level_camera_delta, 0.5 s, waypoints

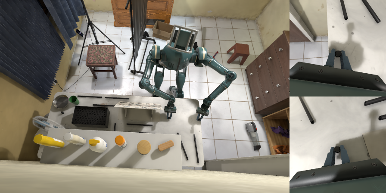R 269 1559 432, -3 77 -64, -100 0 5, 18. L 563 1559 415, -21 77 -61, -95 -1 31, 18. Base. Camera 1582, 2 92 39, 100 -2 0

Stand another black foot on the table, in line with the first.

R500502500500500500482 L499503500500500500482 B500500500
